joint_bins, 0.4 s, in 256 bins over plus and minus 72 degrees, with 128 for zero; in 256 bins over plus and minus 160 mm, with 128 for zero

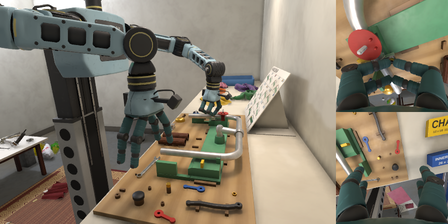R joints 80 83 -92 115 -96 80 -42, 397 -376 164, -1 0 -100, -26 -96 0, 112, tips 19 -66 131, 19 66 131, -19 66 131, -19 -66 131. L joints 77 38 -101 86 -96 76 -62, 472 176 73, -11 5 -99, -39 -92 0, 2, tips 19 9 109, 19 -10 109, -19 -7 108, -19 8 108. Torso joints 748. Base. Camera 585 -776 364, -31 91 -26, 95 30 -6

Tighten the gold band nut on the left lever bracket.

128 128 128 128 128 128 128 255 128 128 128 128 128 128 128 128 128 128 128 128 126 131 131 132 126 120 217 15 128 128 128 128 129 128 128 127 128 128 129 129 128 128 128 128
